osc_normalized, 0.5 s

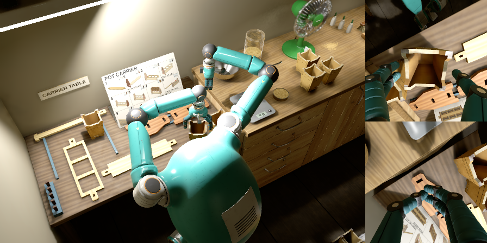R 396 -425 185, 0 0 -100, -73 69 0, 0, tips 0 -5 144, 12 4 146, -12 3 146. L 270 -221 134, 2 -1 -100, 69 72 1, 106, tips 0 62 145, 12 -61 147, -12 -61 147. Base. Camera -507 579 1443, 49 -44 -75, -69 -73 -2

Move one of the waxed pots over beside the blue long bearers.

[0.000, 0.000, 0.000, 0.000, 0.000, 0.000, 1.00, 0.000, 0.000, 0.000, 0.000, 0.000, 0.000, 0.000, 0.000, 0.000, 0.002, 0.001, -0.116, 0.000, 0.000, 0.000, -0.68, 0.000, 0.000, 0.000, 0.000, 0.000, 0.000, 0.000, 0.000, 0.000, 0.000, 0.000, 0.000]
